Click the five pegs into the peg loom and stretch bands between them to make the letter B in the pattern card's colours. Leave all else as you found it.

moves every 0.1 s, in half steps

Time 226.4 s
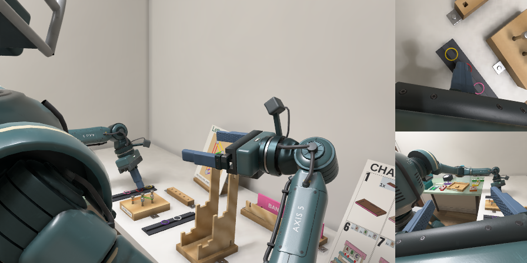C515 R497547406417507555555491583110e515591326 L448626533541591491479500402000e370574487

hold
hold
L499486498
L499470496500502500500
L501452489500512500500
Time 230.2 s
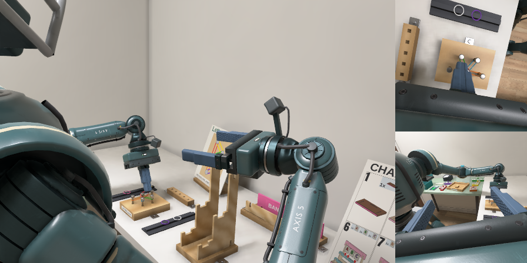C515 R497547406417507555555491583110e515591326 L459615503526591467421500439000e378575488

L525494517
L530490520
L530490520
L527490516
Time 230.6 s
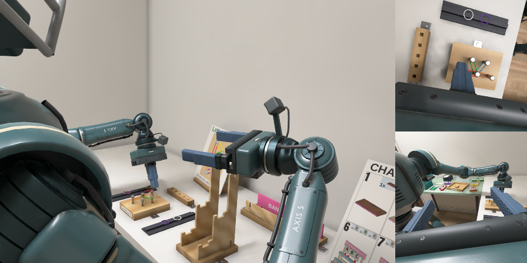C515 R497546406417507555555491583110e515591326 L465614507525591467421499439000e386574489

L518494511
hold
hold
hold
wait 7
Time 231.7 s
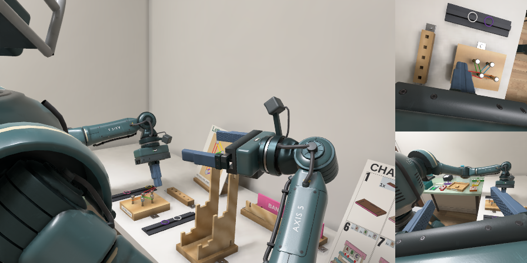C515 R497546406417507555555491583110e515591326 L466613508525591466421499439000e388574489

L492500494
L480504486
L473508482
L470510480
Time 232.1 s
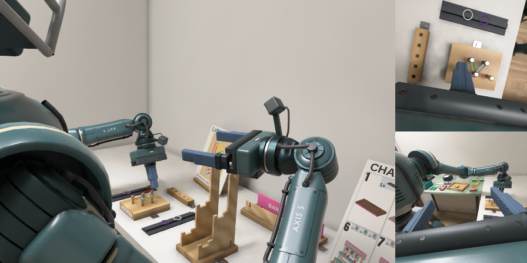C515 R497546406417507555555491583110e515591326 L463614506525591467421500439000e383575489

L473508482
L477504487
hold
hold
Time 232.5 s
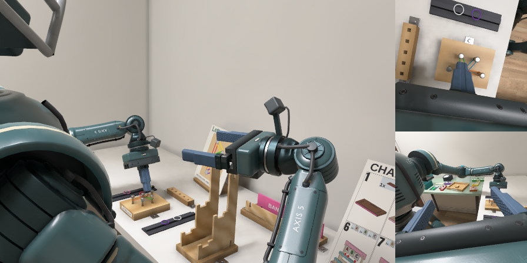C515 R497546406417507555555491583110e515591326 L458615503526591467421500439000e377575488

hold
hold
L494500508
L491500518
L489500523
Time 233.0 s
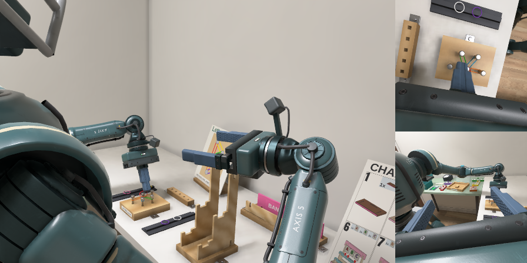C515 R497547406417507555555491583110e515591326 L458616504526591467421500439000e377575488

L489502523
L490506520
L492512515
L497518509
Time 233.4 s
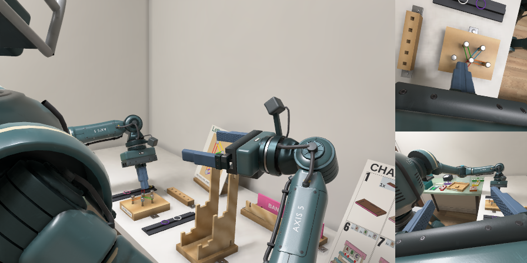C515 R497547406417507555555491583110e515591326 L456616509526591467421500439000e377574489

L499522504
L498522501
L498522501
L501514502
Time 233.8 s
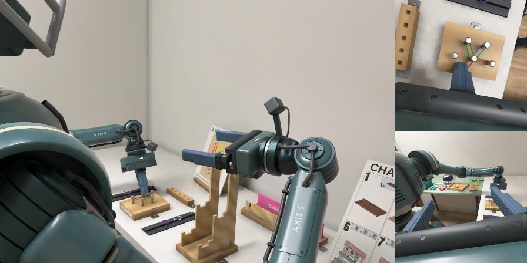C515 R497546406417507555555491583110e515591326 L455621509526591467421500439000e377576488

L501506504
hold
L499500504
hold
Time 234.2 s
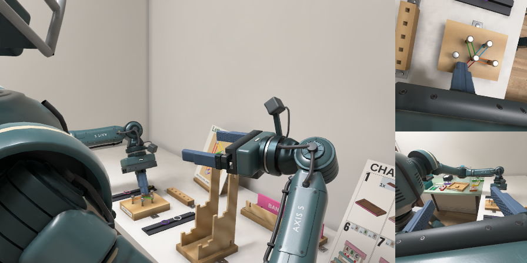C515 R497547406417507555555491583110e515591326 L455622510526591467421500439000e377576488

L501500504
hold
L499502504
L499502504
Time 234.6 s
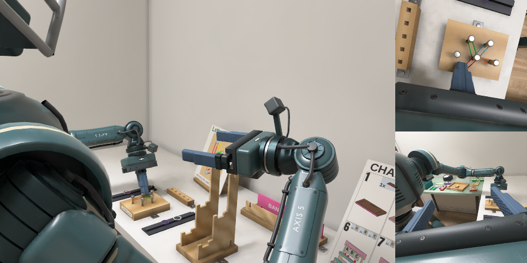C515 R497547406417507555555491583110e515591326 L455622510526591467421500439000e378576488

hold
L499500504
hold
L499500504
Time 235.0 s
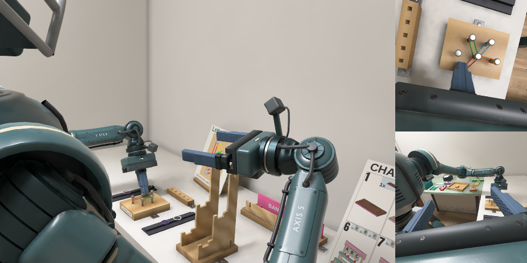C515 R497547406417507555555491583110e515591326 L455622511526591467421500439000e378576488

L501502504
L501502504
L499500504
L500500506
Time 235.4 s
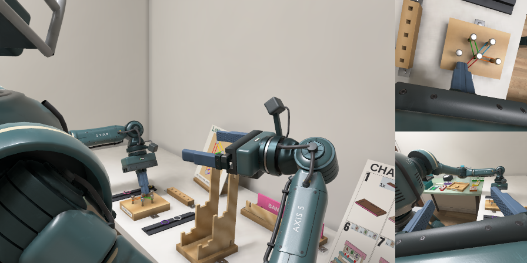C515 R497546406417507555555491583110e515591326 L455622512526591467421500439000e379576488

hold
L499502504
L500500506
L504500507
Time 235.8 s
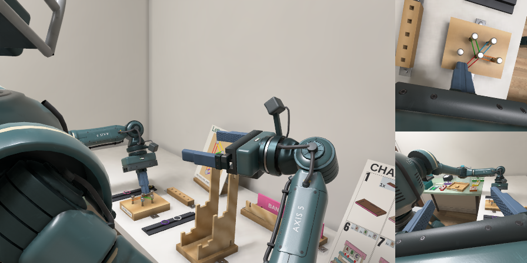C515 R497546406417507555555491583110e515591326 L456622512526591466421500439000e379575488

L506502506
L508502506
L511500507
L511500507
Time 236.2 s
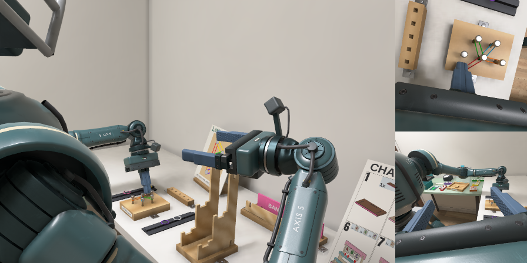C515 R497546406417507555555491583110e515591326 L458622513526591466421500439000e381575488

L511502507
L511502507
L513500506
L513500506
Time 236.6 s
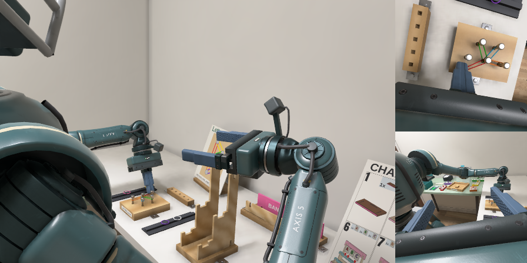C515 R497546406417507555555491583110e515591326 L460622513525591466421499439000e384575488

L513500506
L513498506
L512492504
L511478503
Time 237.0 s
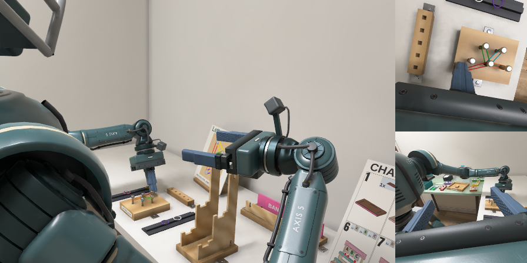C515 R497546406417507555555491583110e515591326 L462621514525591466421499439000e387575488

L510462499
L515458493
L518466485
L521480480
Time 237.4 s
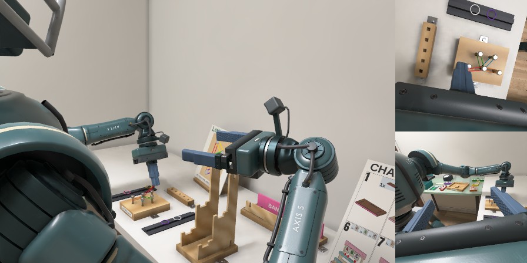C515 R497546406417507555555491583110e515591326 L464614512525591466421499439000e388573489

L522490478
L516496486
hold
L504496501
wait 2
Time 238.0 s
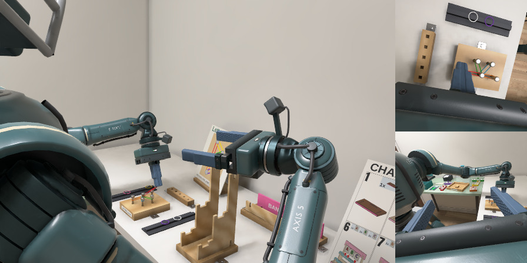C515 R497546406417507555555491583110e515591326 L467613508525591466421499439000e388574489

L506498500
L510502499
L509510501
L507518502
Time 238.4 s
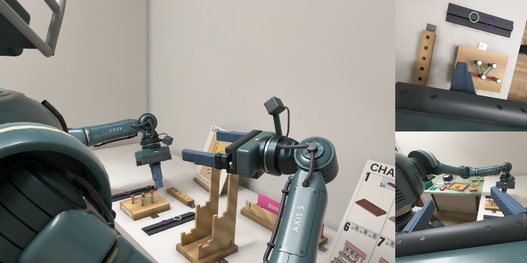C515 R497546406417507555555491583110e515591326 L467615508525591467421499439000e389574489

L505526503
L503526503
L499518509
L496506512
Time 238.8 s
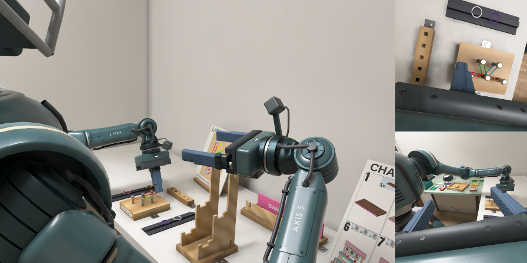C515 R497546406417507555555491583110e515591326 L467619509525591466421499439000e389575488

L494488515
L492474515
L490476520
L489488523
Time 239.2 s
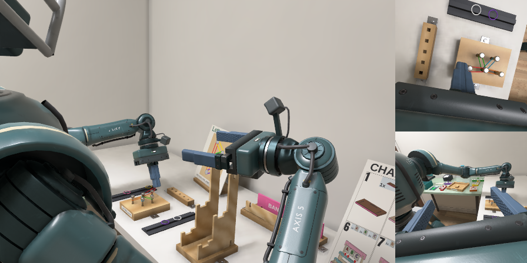C515 R497547406417507555555491583110e515591326 L465616511525591466421499439000e388573489

L497510516510500505500
L505530509522500514500
L511532501527500516500
L512522498524500515500
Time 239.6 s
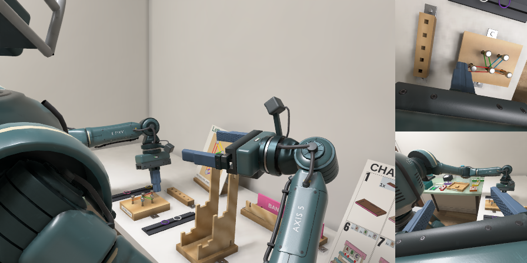C515 R497546406417507555555491583110e515591326 L465621512516596479421499439000e390573489

L508512499516498509500
hold
L503502503504500499500
hold
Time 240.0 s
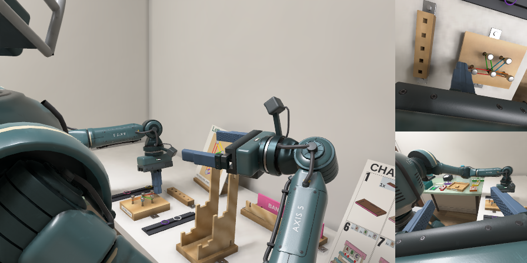C515 R497546406417507555555491583110e515591326 L466622512513598483421500439000e391574489

hold
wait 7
L503502503496456508500e507510496
L503502503490410514500
L503502503487392517500
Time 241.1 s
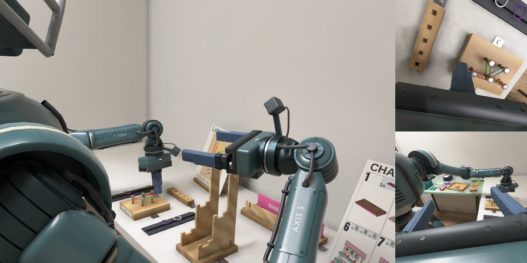C515 R497547406417507555555491583110e515591326 L466622512512598483444493417000e392575488

L503500503487392517500
L503500503489392516500
L503500501489390516510
L503500501487390517509
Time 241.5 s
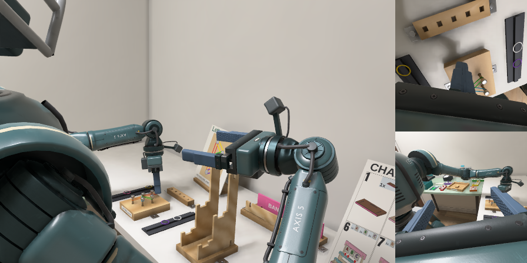C515 R497546406417507555555491583110e515591326 L466622512513598483521481404003e392576487

L505500503489398516500
L516500509493434511500
L524500515497474503516
L529498518
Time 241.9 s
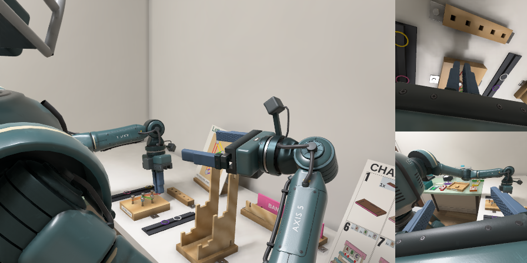C515 R497546406417507555555491583110e515591326 L467622514512598483566479427009e396577487

L527498518
L520498510
L505500503
hold
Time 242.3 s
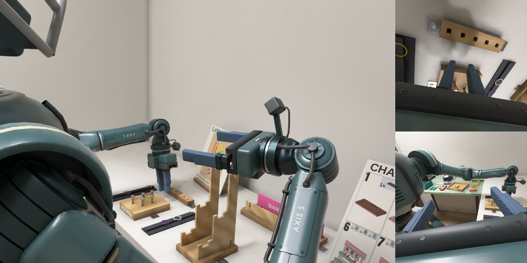C515 R498547406417507555555491583110e515591326 L471622516513598483565479427024e400575487

hold
hold
hold
L501484502
L497468505502500499500
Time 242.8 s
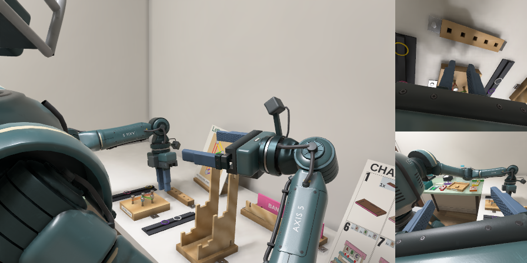C515 R497547406417507555555491583110e515591326 L471619517513598484566479427024e400575487

L482458516511500494500e475496508
L464460531520500491485
L441480551532498487500
L429500564540498482500
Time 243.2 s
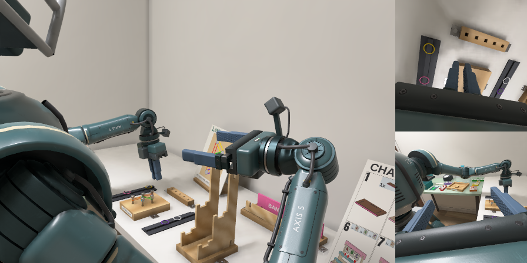C515 R498547406417507555555491583110e515591326 L462613525520598502565488425008e388574489

L427510565542496480500
L434508556538496481500
L453506541528496489500
L472504524516498492500
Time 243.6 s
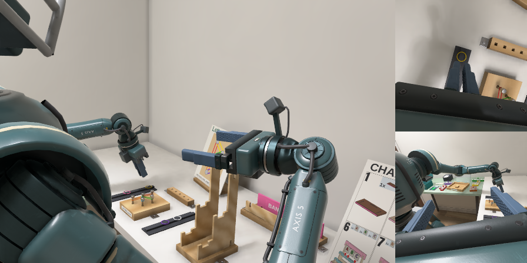C515 R497546406417507555555491583110e515591326 L449615536531591527566499425008e366573487

L487502513
hold
hold
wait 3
L501500497
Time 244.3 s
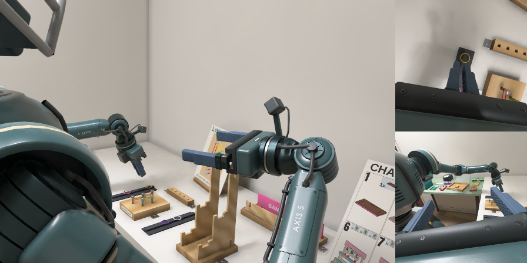C515 R497547406417507555555491583110e515591326 L448615537532591528567500425008e364572487

hold
hold
L500502500
hold
hold
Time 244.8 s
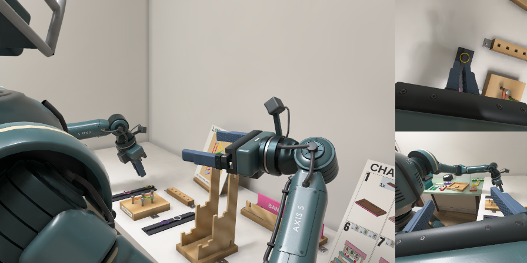C515 R497547406417507555555491583110e515591326 L448615536532591528567500425008e364572487

L506508504
L512520511
L520534521
L523540526
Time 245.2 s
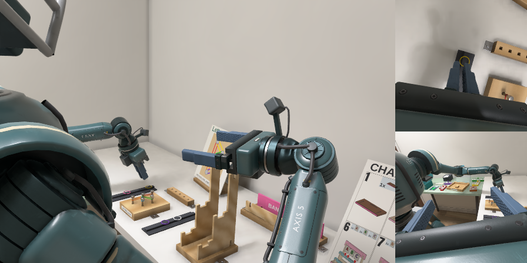C515 R497547406417507555555491583110e515591326 L450618538532591528567500425008e368574487

L519538519
L510532509
L503522503502500499500
L500516500
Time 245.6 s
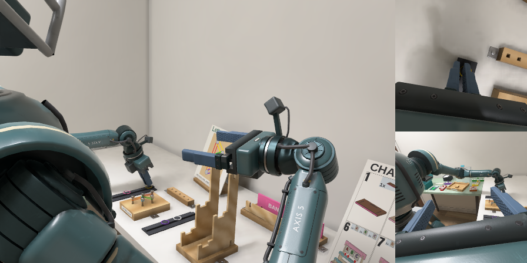C515 R497547406417507555555491583110e515591326 L453626542532591528566500425008e372577486

L500508500
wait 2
L500504500
L500502500500500500492
hold
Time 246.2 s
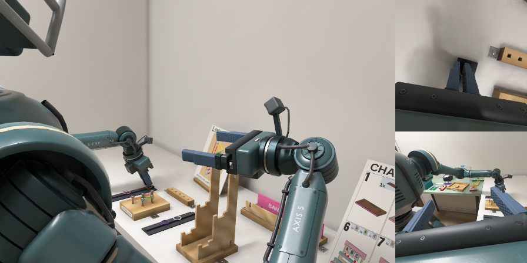C515 R497547406417507555555491583110e515591326 L453626542532590528566500425008e372578486

hold
hold
hold
hold
L500488500
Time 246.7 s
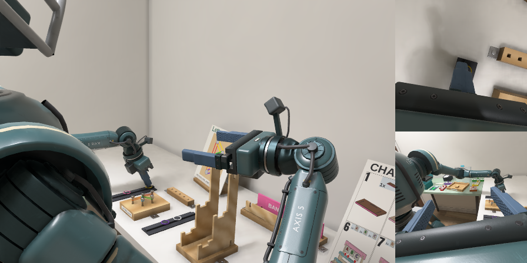C515 R497546406417507555555491583110e515591326 L454627541532590528566500425000e372578486

L501470496501502502500
L504448482500510500500
L509436465500522500500
L516434442500530500500
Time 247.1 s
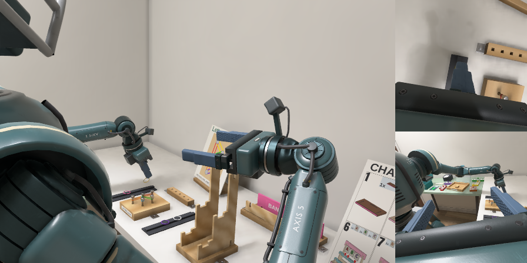C515 R497546406417507555555491583110e515591326 L455615536535590525558500418000e370574487

L522444421498534501500
L526466403498536501500
L528488394500534500500
L528500389500532500500
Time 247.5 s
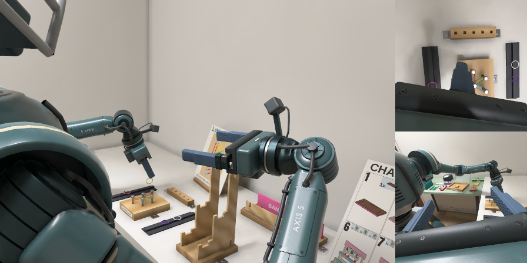C515 R497547406417507555555491583110e515591326 L460609515539591516535501406000e367572488

L529502391498532501500
L527504398498530501500
L522510408498526501500
L514520442499516498500
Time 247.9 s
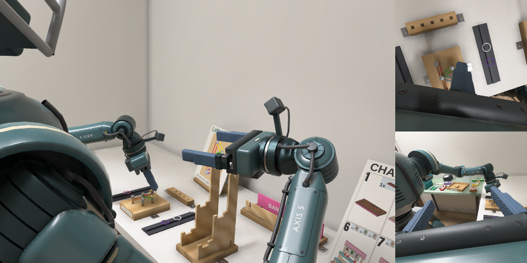C515 R497547406417507555555491583110e515591326 L465610496541591508517501401000e369575487

L506528475499508498500
L502520493
hold
hold
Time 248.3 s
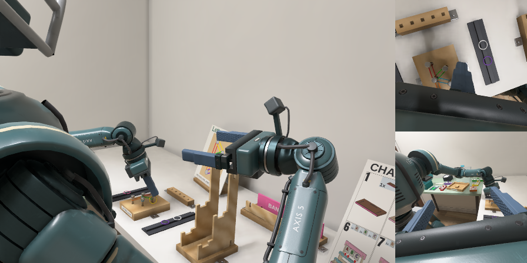C515 R497546406417507555555491583110e515591326 L466614493542590506514500401000e369577486

hold
hold
hold
hold
